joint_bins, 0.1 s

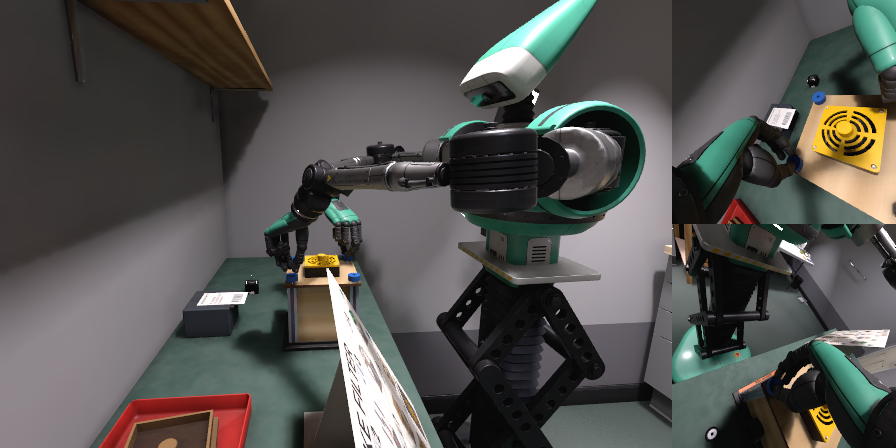R joints 90 50 -95 102 124 -76 -80, 377 -110 190, 0 -1 -100, -58 81 -1, 7, tips 15 36 124, 24 59 125, 6 58 125, -10 40 66, -21 39 60. L joints 91 39 -95 100 73 -50 26, 517 29 198, 0 -1 -100, -75 66 -1, 8, tips 15 -35 125, 23 -58 126, 6 -58 125, -10 -40 66, -22 -39 59. Torso joints 366. Base. Camera 479 788 450, -8 -98 -21, -100 8 0

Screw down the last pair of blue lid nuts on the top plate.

126 123 127 123 128 122 121 31 128 128 128 128 128 128 128 128 128 128 128 128 128 128 128 127 127 129 124 138 128 109 22 128 128 128 128 128 128 128 128 128 128 128 128 128 128 128 128 128 128 128
